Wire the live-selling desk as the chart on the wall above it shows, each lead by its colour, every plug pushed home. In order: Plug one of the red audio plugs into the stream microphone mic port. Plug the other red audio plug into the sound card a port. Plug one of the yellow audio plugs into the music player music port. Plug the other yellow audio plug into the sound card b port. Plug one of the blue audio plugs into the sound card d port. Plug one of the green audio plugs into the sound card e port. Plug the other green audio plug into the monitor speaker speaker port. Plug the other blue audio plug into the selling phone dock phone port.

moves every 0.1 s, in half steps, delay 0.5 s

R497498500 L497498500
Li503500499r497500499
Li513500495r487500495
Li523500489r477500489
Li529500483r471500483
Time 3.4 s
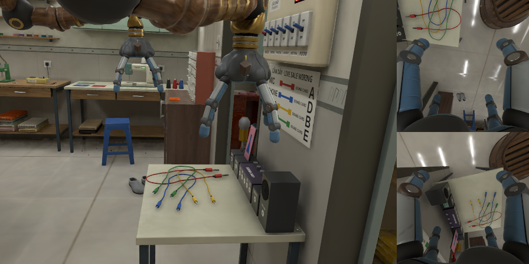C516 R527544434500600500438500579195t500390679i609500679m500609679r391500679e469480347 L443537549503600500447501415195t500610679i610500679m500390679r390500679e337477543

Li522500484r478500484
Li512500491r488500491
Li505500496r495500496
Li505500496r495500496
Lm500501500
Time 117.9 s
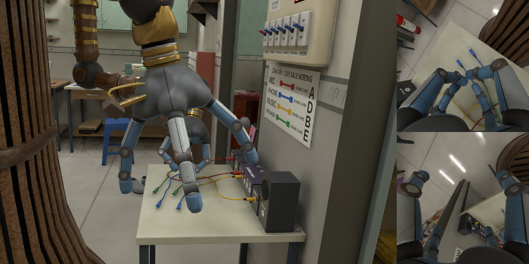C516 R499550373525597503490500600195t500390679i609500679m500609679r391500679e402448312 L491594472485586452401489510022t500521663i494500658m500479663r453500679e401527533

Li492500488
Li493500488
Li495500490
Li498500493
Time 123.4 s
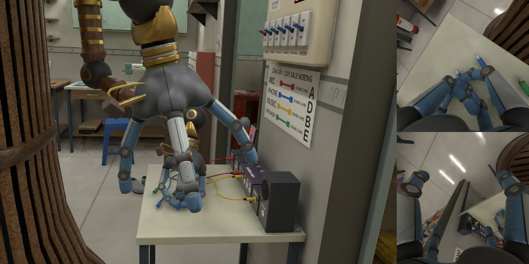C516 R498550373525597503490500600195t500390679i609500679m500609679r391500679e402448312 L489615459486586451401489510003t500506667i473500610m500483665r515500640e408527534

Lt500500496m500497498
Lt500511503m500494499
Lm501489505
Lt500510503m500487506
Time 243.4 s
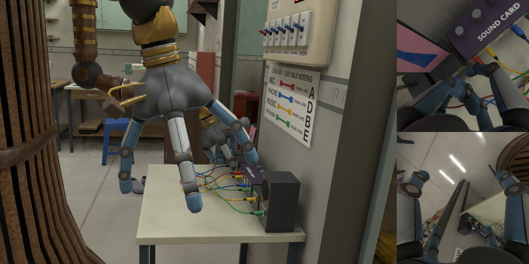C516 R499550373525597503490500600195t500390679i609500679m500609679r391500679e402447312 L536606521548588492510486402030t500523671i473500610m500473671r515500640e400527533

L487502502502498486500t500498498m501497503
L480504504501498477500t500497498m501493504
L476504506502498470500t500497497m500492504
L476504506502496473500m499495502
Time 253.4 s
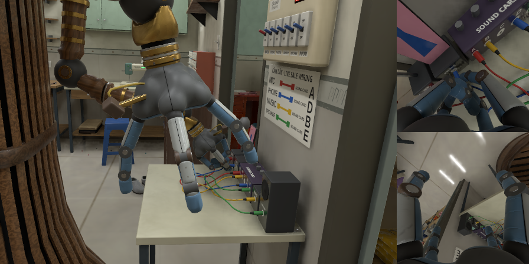C516 R498550373525597503490500600195t500390679i609500679m500609679r391500679e402448312 L534608523567574496510486401000t500501673i473500610m493491669r515500640e388525528

hold
Lt500511504m507489507
Lm507487508
Lt500511504m507486508
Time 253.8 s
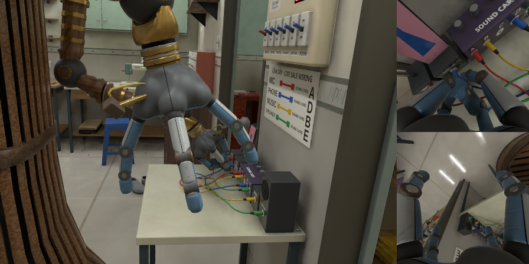C516 R499550373525597503490500600195t500390679i609500679m500609679r391500679e402448312 L534609522567574496510486401000t500502673i473500610m493491669r515500640e387525528

Lt500511503m503487505
Lt500511503m501491503
Lt500511502m500495501
Lt500511502m499499500
Lt500511501
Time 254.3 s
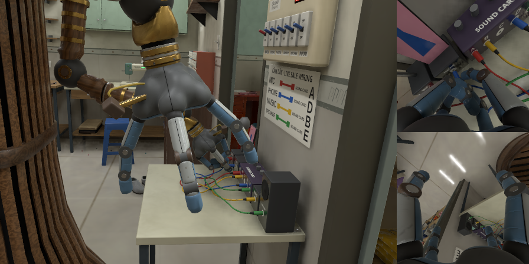C516 R499550373525597503490500600195t500390679i609500679m500609679r391500679e402448312 L534609522567574496510486401010t500512676i473500610m499482676r515500640e387525528

Lt500511501
Lt500511501
Lt500511500
Lt500511500
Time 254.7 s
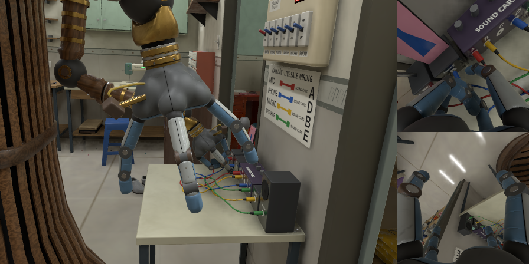C516 R499550373525597503490500600195t500390679i609500679m500609679r391500679e402448312 L534609522567574496510486401033t500525680i473500610m500472679r515500640e387525528

Lt500511500
L497498497t500511500
L491494495t500511499
L488492495t500511499
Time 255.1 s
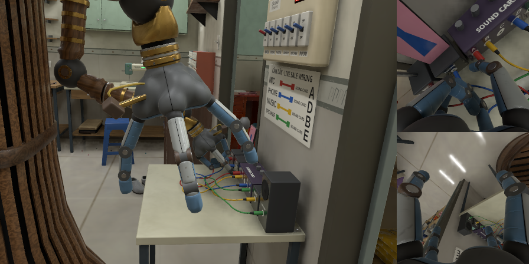C516 R498550373525597503490500600195t500390679i609500679m500609679r391500679e402448312 L534608523567574496510486401045t500537680i473500610m500472679r515500640e387525528

L487492497500500497500t500509499
L490494499t500503498
L494496500t500502499
Lt500502499
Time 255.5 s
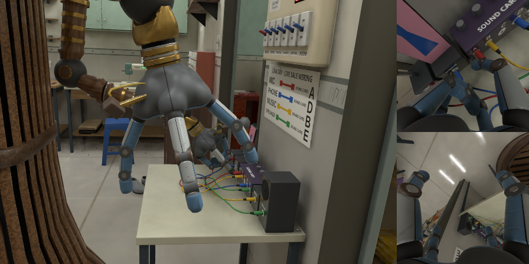C516 R499550373525597503490500600195t500390679i609500679m500609679r391500679e402448312 L534608523567574496509486401050t500542678i473500610m500472679r515500639e387525528

Lt500503499
hold
Lt500520502m500507500
Lt500524503m500514493
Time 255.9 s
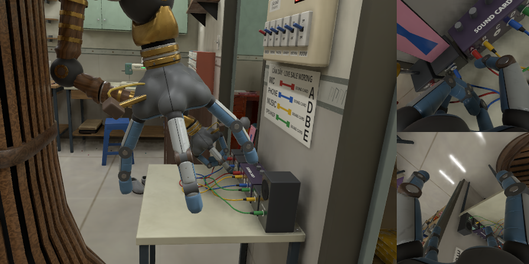C516 R498550373525597503490500600195t500390679i609500679m500609679r391500679e402448312 L532607522568573496509486401058t500550676i473500610m500472679r515500639e384525527

Lt500509500m500514493
Lt500483500m500514493
Lt500496507m500513492
Lt500500507m500513492
Lt500505504m501511492
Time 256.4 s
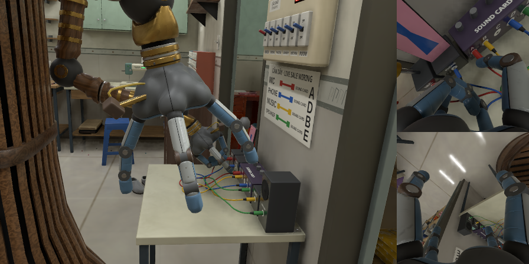C516 R499550373525597503490500600195t500390679i609500679m500609679r391500679e402448312 L532606523568573496509486401062t500557674i473500610m500476679r515500639e384525527

L498500496t500502503m501508495
Lt500500503
Lt500500503m501507496
Lt500500503m500507496
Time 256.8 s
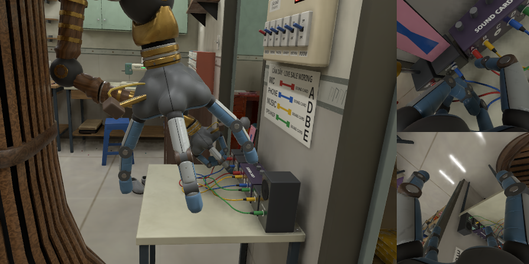C516 R499550373525597503490500600195t500390679i609500679m500609679r391500679e402448312 L532606523568573496509486401042t500551679i473500610m499490671r515500639e384525527

Lt500501503m500506496
Lt500501503m500506496
Lt500512498m500512491
hold
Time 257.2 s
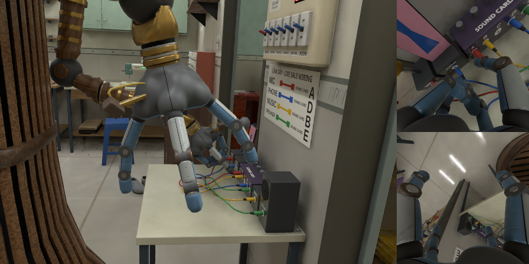C516 R498550373525597503490500600195t500390679i609500679m500609679r391500679e402448312 L532606523568573496509486401040t500550682i473500610m500490671r515500639e384525527

hold
Lt500508501m500510493
Lt500506502
hold
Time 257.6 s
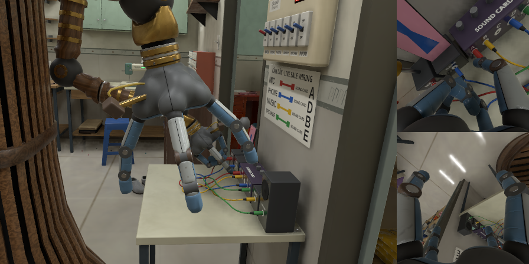C516 R499550373525597503490500600195t500390679i609500679m500609679r391500679e402448312 L532606523568573496509486401038t500548684i473500610m500491670r515500639e384525527

hold
hold
Lm500510493
Lt500505501
hold
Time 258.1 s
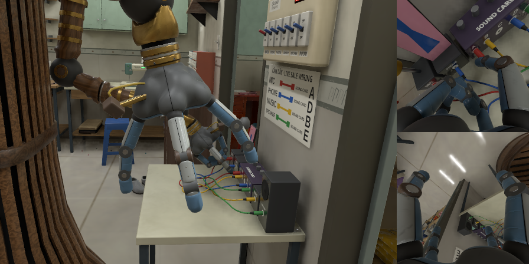C516 R499550373525597503490500600195t500390679i609500679m500609679r391500679e402447312 L532606524568573496509486401040t500552681i473500610m500492669r515500639e384525527

hold
Lt500510498m500494501
Lt500508498m500494500
Lt500507499m500494500
Lm500493500
Lm501494500
Lm500494500
Lm500492501
Lm500491502
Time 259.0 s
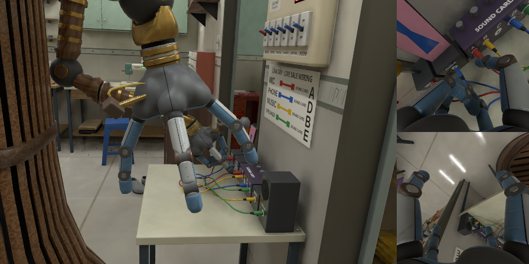C516 R498550373525597503490500600195t500390679i609500679m500609679r391500679e402447312 L532607523568573496509486401045t500552678i473500610m500487669r515500639e384525527

Lm500490503
hold
hold
hold
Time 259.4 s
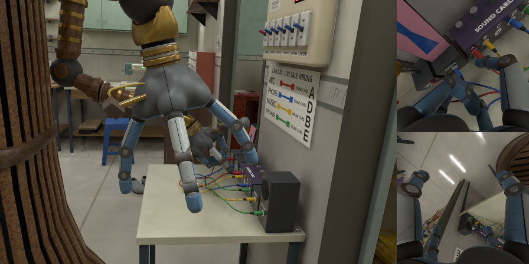C516 R499550373525597503490500600195t500390679i609500679m500609679r391500679e402448312 L532607523568573496509486401053t500552678i473500610m500479669r515500639e384525527

L497500497493500499500
L497498497484500500500
L497498497480502499500
L498498499483502498500
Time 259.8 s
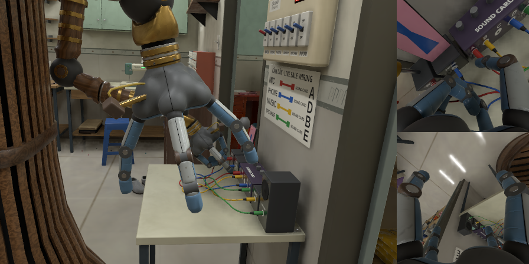C516 R499550373525597503490500600195t500390679i609500679m500609679r391500679e402448312 L532607523568573496509486401062t500552678i473500610m500470672r515500639e384525527

L497500500490500499500t500506499
L499500502496500499500t500507499
Lm500501502
Lm500505501
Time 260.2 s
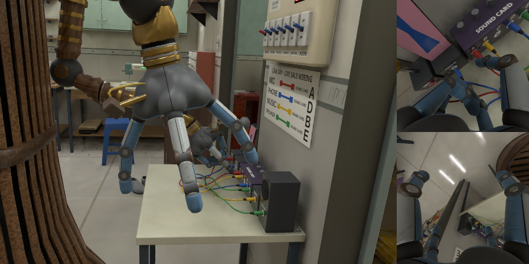C516 R499550373525597503490500600195t500390679i609500679m500609679r391500679e402448312 L532606522568573491509479403065t500554678i473500610m500469672r515500639e384525527

Lm500506501
L497500503m500506501
L496500505
L496498505m500501502
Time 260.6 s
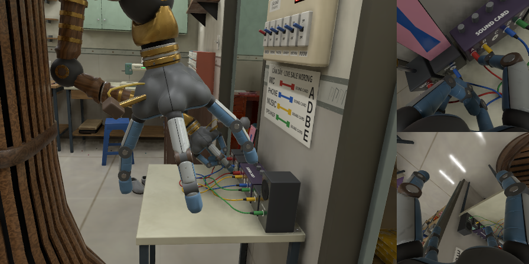C516 R499550373525597503490500600195t500390679i609500679m500609679r391500679e402448312 L532606522569571486509472404072t500561677i473500610m500469672r515500639e384525528

L496498505m500499503
Lm500498503
Lm500498503
hold
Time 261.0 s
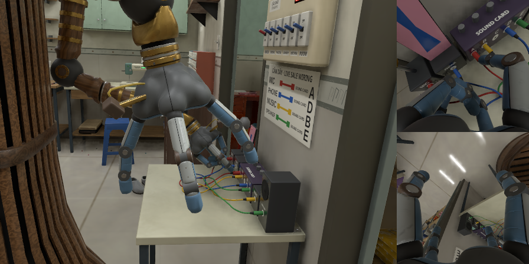C516 R499550373525597503490500600195t500390679i609500679m500609679r391500679e402448312 L531607522569571486509472404067t500562677i473500610m500475675r515500639e384525529

hold
Lt500486499m500507500
Lt500492505m500514493
Lt500496506m500514493
Lt500495506m500514493
Lt500493504m500513492
